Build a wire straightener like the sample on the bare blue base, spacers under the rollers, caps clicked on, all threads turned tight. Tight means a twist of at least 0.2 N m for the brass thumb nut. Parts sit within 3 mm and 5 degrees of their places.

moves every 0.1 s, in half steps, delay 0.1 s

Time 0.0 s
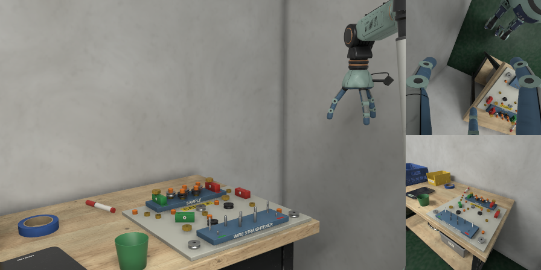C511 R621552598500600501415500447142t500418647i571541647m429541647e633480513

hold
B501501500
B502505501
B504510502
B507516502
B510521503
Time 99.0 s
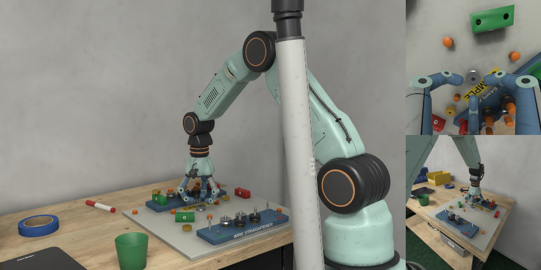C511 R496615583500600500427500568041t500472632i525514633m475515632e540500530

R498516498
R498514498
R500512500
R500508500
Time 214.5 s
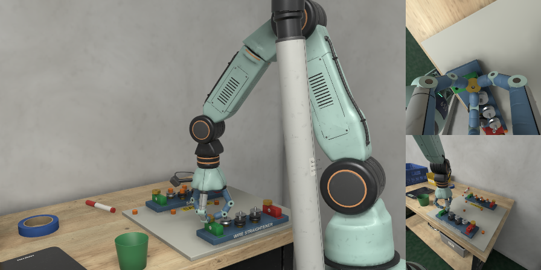C511 R502610532500600500538500593021t500481632i518506632m485511633e553484504

Ri478499486m513483486
hold
Ri481497488m516485486
hold
Rt500506497i490497495m509492494
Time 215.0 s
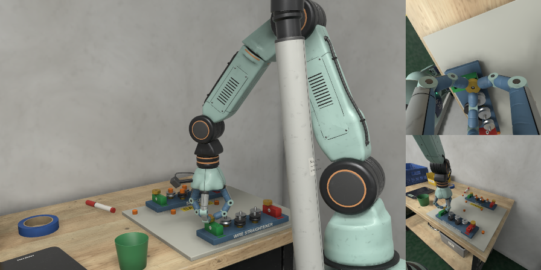C511 R501610532500600500524500597021t500481632i516508632m483509633e553484504

Rt500500499i499500500m501500500
Rt500498500i502501500m498501500
R500502500500500500500t500496500i503502500m496502500
Rt500495500i503503499m496502499
R500500500m497501500
Rt500498500i502502500m498501500
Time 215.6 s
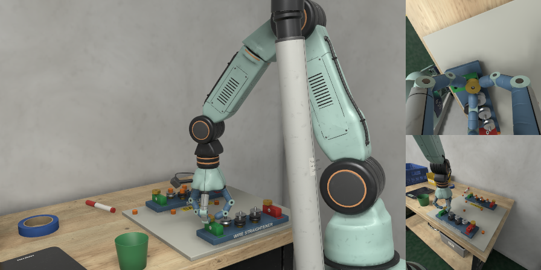C511 R502610532500600500524500597029t500477632i519510632m480511633e553484504

Ri502502501
R500492500t500500501
R500480500
R500476518t500502500i498499499m503499499
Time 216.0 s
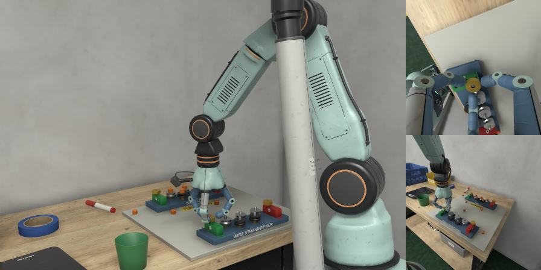C511 R502609532500600500524500597033t500476632i521512632m479512633e554483504

R502480549t500507497i492496496m509495495
R501488578t500502499i497499499m503499498
R501496596t500506497i492495496m508495495
R502508600500498500500t500499501i500500501m500500501
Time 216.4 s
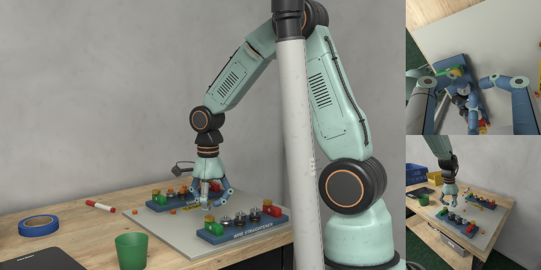C511 R502605544500600499524501597022t500480631i516509630m484509630e554484506

R503524596t500504499i494497498m506497498
R502536572t500498503i504502504m496502504
R502540541502498498500i504502503
R501534516m495503503
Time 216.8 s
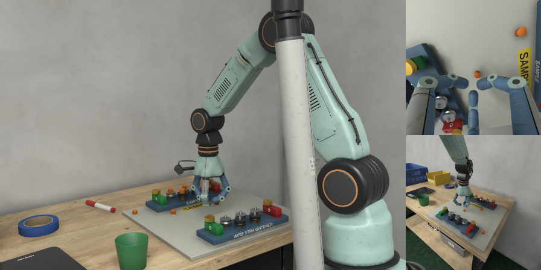C511 R502610562500600499523501597018t500481631i514508631m486508630e549489516

R499522504502500500500
R500512500
hold
R500500500
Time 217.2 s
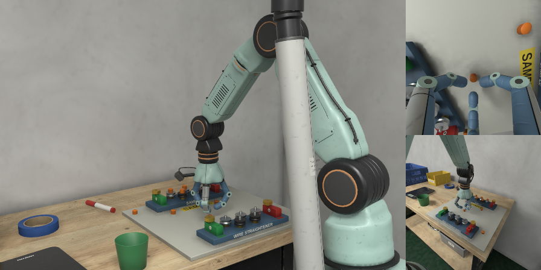C511 R502615563500600500523500597025t500480633i518510633m482510632e546492519

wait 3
R500508500
R498516500
R498518500
R498514500
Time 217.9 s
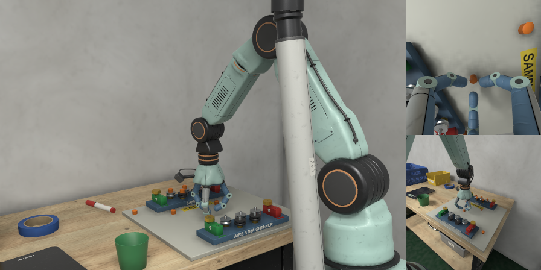C511 R502616563500600500523500597025t500479633i518510633m482510632e545492520

R498512500
R500510500
R500508500
R500506500
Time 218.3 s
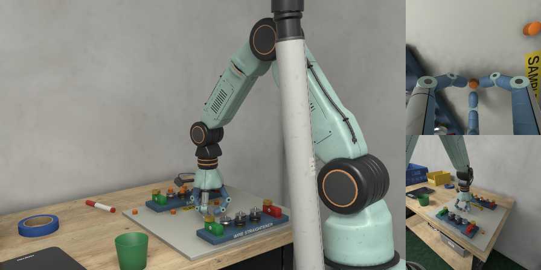C511 R502619563500600500523500597025t500479633i518510633m482510632e544493521

hold
hold
Rt500506500i496498500m504498500
hold
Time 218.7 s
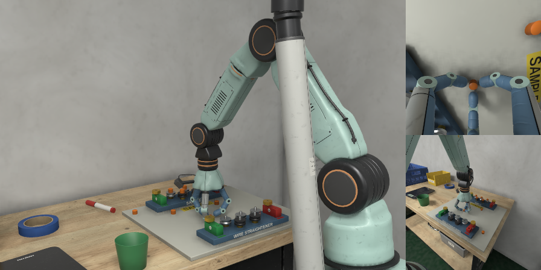C511 R502620563500600500523500597025t500480633i518510633m482510632e544494522

Ri495498500m504497500
Rt500505500i495497500m504497500
Rt500504500i496497500m504497500
Rt500504500i496497500m504498500
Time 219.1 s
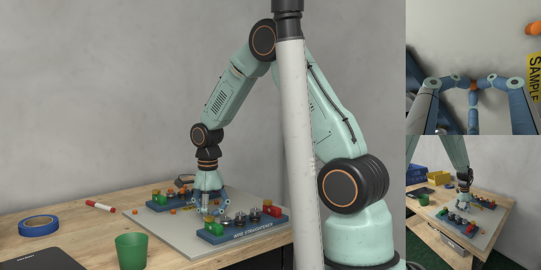C511 R502620563500600500523500597013t500487633i512507633m487507633e544494522

Rt500501498i497498498m503499498
Rt500503497i495497496m505497496
hold
Ri496498497
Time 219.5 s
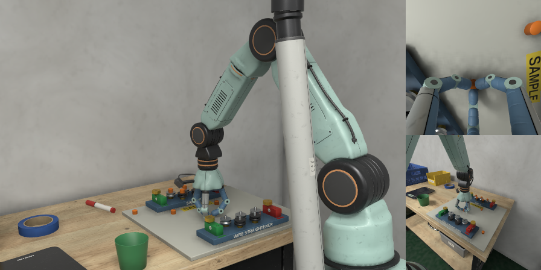C511 R502620563500600500523500597010t500487632i511506632m488507632e544494522

hold
hold
R500490500
R500474498
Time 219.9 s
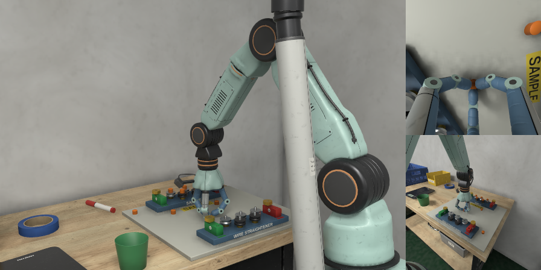C511 R502619563500600500523500597010t500487632i511506632m488507632e544494522

R504446491i495498497
R511426476i494498496m505497496
R524434450t500504497i493497496m506496496
R533458427t500505497i493497495m507496495
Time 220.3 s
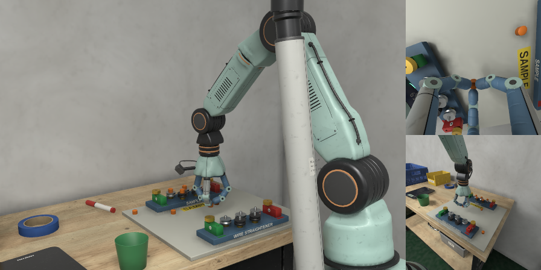C511 R504607559500600500523500597010t500487633i511507632m488507632e549489515

R535480419i493496495
R533498425t500506496i492495494m508495494
R526506440m509495494
R519510459t500507495i491495493m510494493
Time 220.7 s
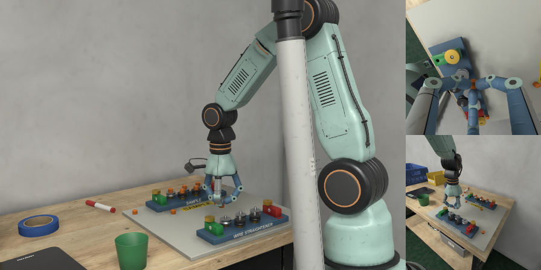C511 R511604543500600500523500597010t500487633i511506632m488506632e559482504

R511510478
R506510491t500508494i489494492m511494492
hold
Rt500509494i488493491m512493491
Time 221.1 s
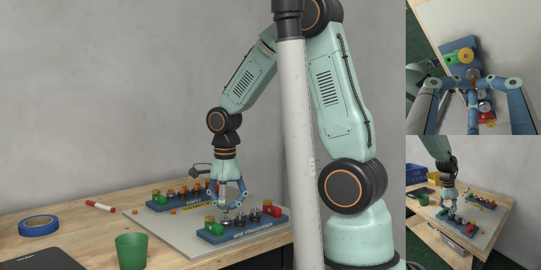C511 R513606539500600500523500597010t500487633i511506632m488506632e561481502

Rt500510493i487493490m513493490
hold
Rt500511492i486492489m514492488
hold
Rm515492488
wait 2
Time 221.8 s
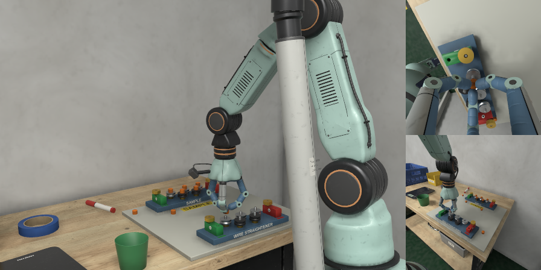C511 R513606539500600500523500597010t500487633i511506632m488506632e561481502

R498502500498498498500
R496502497495498495500
R494502499493500493500
R494504499495500493500
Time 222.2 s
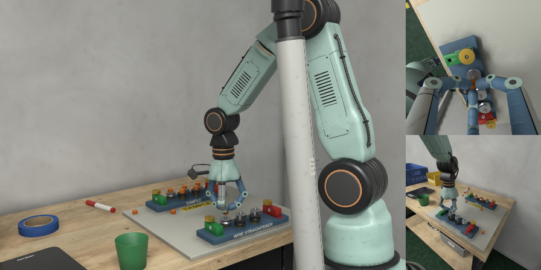C511 R513606538503600497522502598010t500487633i511506632m488506632e560482503

R498506500497500495500
R500508500
R500510500
R500510500
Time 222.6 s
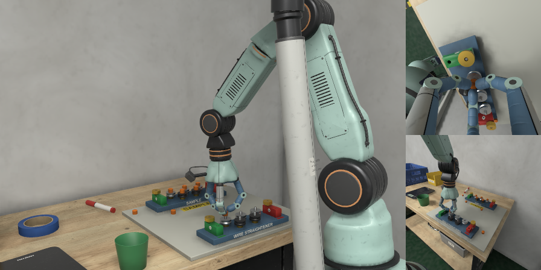C511 R512608538506600495522503597010t500487633i511506632m488506632e557483505

R500510500
R500510500
R498510500
R498508500
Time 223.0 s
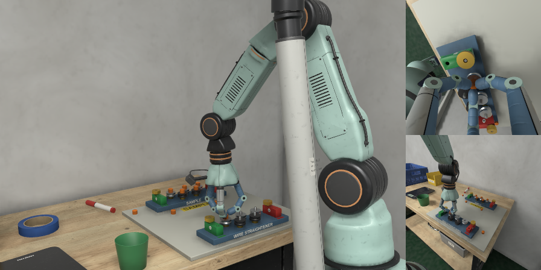C511 R512610538506600495522503597010t500488632i511506632m488507632e556483506

R498512500
R500516500
R500518500
R498520500i485492489
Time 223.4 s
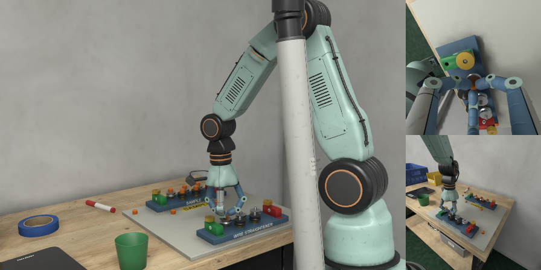C511 R512610538505600496522503597011t500488632i511506631m487507632e555483506

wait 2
R500514500
R500508500
R498504500
R498500500
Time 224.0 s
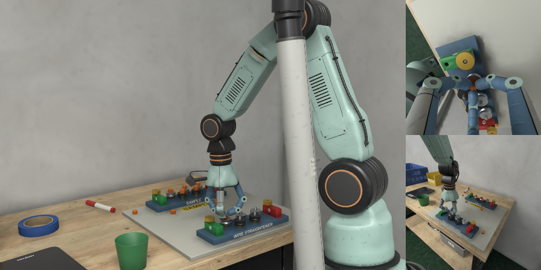C511 R512610538505600496522503597011t500488631i511506631m487507631e556484506

R498496500
R500492500
R500492500
hold
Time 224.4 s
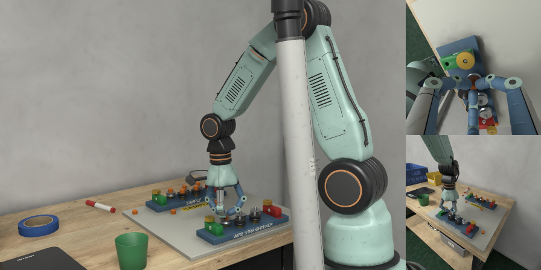C511 R512610538506600495522503597010t500488633i511506632m487507633e556483506

Rt500511491i485492487m516491487
hold
hold
R500500500
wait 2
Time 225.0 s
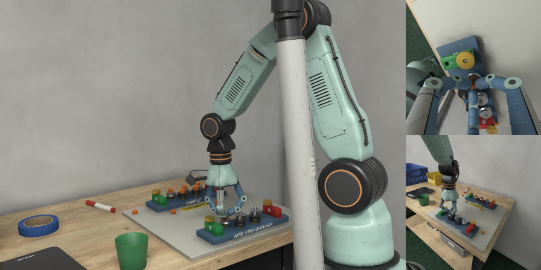C511 R512610538506600496522503597010t500488633i511506633m488507633e556483506

hold
Rt500507495i490495493m510494493
Rt500501499i498499499m502499499
Rt500498500i501501500m499501500
Rt500496500i504502500m497502500
Rt500493500i506504500m494503500
Rm496502500
Ri503502500m498501500
Rt500499500
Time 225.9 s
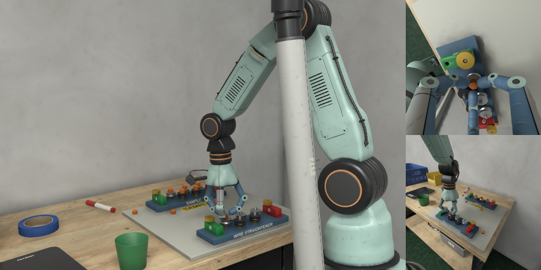C511 R512610538506600496522503597021t500482633i516509633m483509633e556483506

R502496500
R507482506502500502500
R521474517503498505500t500499500i501501500m499501500
R551476539503492505500
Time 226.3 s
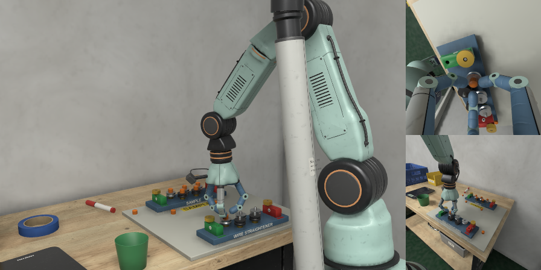C511 R513608539505600496522503598023t500481633i517509633m483509633e558483505

R574484558503486505500
R585490566503480505500
R585494566504474503500
R587498566504472501500
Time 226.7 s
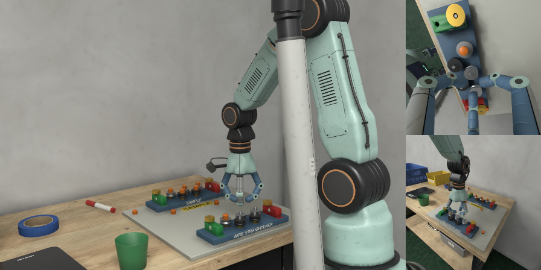C511 R527604550501600498512502599025t500480633i518510633m482510633e565481502

R586500568502472498500
R586502568500474498500
R581506565500474498500
R565520552500472498500
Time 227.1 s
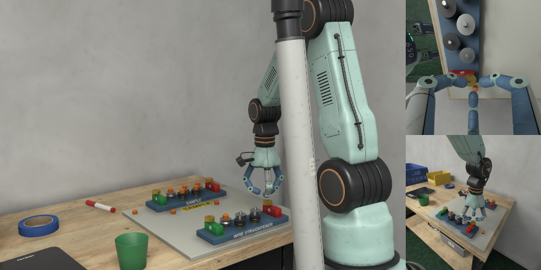C511 R545604565500600500492500600025t500480633i518510633m482510633e567481506

R546532536500474498500
R523542517500478498500
R507540506502486498500
R500528500502494500500
